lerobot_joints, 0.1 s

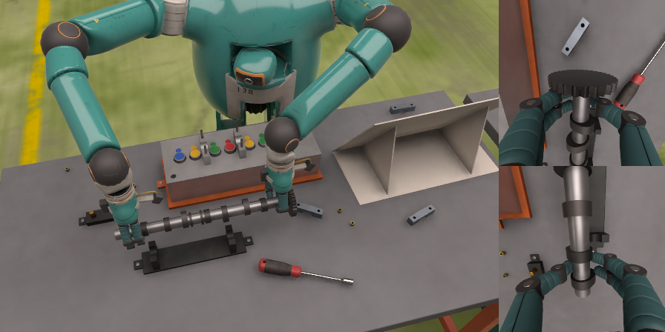R joints 110 66 -110 78 114 -71 17, 556 -325 112, 1 -1 -100, 99 17 0, 25, tips 0 -19 145, 12 20 146, -12 25 146. L joints 124 31 -114 81 -56 62 70, 500 8 112, 1 -1 -100, 99 17 0, 18, tips 0 18 145, 12 -18 147, -12 -18 146. Torso joints 471. Base. Camera 1084 -90 991, -62 3 -78, 7 100 -1
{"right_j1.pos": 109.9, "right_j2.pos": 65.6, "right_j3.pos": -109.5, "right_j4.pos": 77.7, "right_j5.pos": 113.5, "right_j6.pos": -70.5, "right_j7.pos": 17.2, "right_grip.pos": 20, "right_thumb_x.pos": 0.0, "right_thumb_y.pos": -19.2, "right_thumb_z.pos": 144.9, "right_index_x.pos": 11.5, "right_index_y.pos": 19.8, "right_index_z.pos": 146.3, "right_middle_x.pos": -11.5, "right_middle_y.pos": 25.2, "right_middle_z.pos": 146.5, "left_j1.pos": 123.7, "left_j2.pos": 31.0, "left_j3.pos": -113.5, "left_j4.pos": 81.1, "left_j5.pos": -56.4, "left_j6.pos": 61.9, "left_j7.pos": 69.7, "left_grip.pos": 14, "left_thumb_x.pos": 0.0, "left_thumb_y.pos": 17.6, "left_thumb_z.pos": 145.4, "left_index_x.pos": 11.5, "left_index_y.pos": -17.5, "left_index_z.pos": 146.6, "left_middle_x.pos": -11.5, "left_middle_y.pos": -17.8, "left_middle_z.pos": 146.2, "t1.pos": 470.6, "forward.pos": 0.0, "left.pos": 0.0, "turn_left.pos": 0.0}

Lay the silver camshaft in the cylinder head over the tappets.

{"right_j1.pos": 114.7, "right_j2.pos": 69.7, "right_j3.pos": -111.8, "right_j4.pos": 88.6, "right_j5.pos": 112.9, "right_j6.pos": -69.9, "right_j7.pos": 23.7, "right_grip.pos": 8, "right_thumb_x.pos": 0.0, "right_thumb_y.pos": 0.6, "right_thumb_z.pos": 136.0, "right_index_x.pos": 11.5, "right_index_y.pos": 3.1, "right_index_z.pos": 140.3, "right_middle_x.pos": -11.5, "right_middle_y.pos": 7.6, "right_middle_z.pos": 141.4, "left_j1.pos": 127.7, "left_j2.pos": 36.4, "left_j3.pos": -114.4, "left_j4.pos": 92.2, "left_j5.pos": -57.2, "left_j6.pos": 59.8, "left_j7.pos": 74.3, "left_grip.pos": 3, "left_thumb_x.pos": 0.0, "left_thumb_y.pos": -4.3, "left_thumb_z.pos": 135.4, "left_index_x.pos": 11.5, "left_index_y.pos": -0.6, "left_index_z.pos": 139.9, "left_middle_x.pos": -11.5, "left_middle_y.pos": -2.0, "left_middle_z.pos": 140.3, "t1.pos": 471.2, "forward.pos": -0.1, "left.pos": 0.1, "turn_left.pos": 0.0}
